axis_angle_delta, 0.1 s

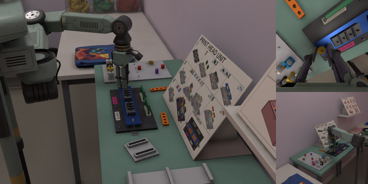R 576 143 54, 0 0 -100, -72 -69 0, 32. Base. Camera 182 -994 644, 33 82 -47, 93 -38 -1

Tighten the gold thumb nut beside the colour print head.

position: 0.0 0.0 -0.1; rotation: 0.00 0.00 1.00 28.4
base: 0.0 0.0 0.0
